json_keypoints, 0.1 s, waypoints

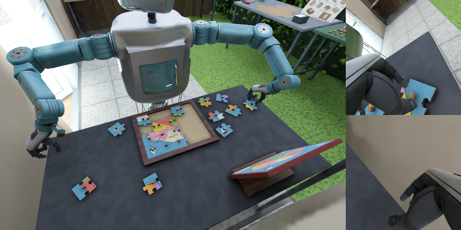R 391 -541 89, 0 1 -100, 25 -97 -1, 22, tips 16 21 125, 15 72 125, 7 44 74. L 346 505 40, 0 0 -100, 92 40 0, 16, tips 15 -25 124, 15 -68 125, 7 -44 74. Base. Camera 848 -146 677, -64 20 -75, 30 95 -1
{"right": {"points": [390.9, -541.7, 209.4, 385.5, -520.8, 89.6, 395.8, -561.4, 89.3], "thumb": [15.5, 20.9, 124.9], "index": [14.8, 72.1, 125.0], "middle": [6.6, 43.6, 73.9]}, "left": {"points": [345.9, 505.7, 159.8, 362.7, 512.3, 39.9, 329.8, 498.0, 39.8], "thumb": [14.8, -24.9, 124.5], "index": [15.3, -67.8, 125.5], "middle": [6.5, -43.9, 74.0]}, "base": [0.0, 0.0, 0.000]}

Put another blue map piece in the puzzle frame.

{"right": {"points": [389.7, -541.2, 209.4, 384.4, -520.5, 89.6, 394.7, -560.8, 89.3], "thumb": [15.7, 20.8, 124.9], "index": [14.7, 72.1, 124.9], "middle": [6.6, 43.6, 74.0]}, "left": {"points": [346.9, 504.7, 158.4, 362.2, 511.7, 38.3, 331.0, 497.9, 38.4], "thumb": [14.8, -28.0, 124.5], "index": [15.3, -65.4, 125.5], "middle": [6.5, -43.9, 73.6]}, "base": [0.0, 0.2, 0.000]}
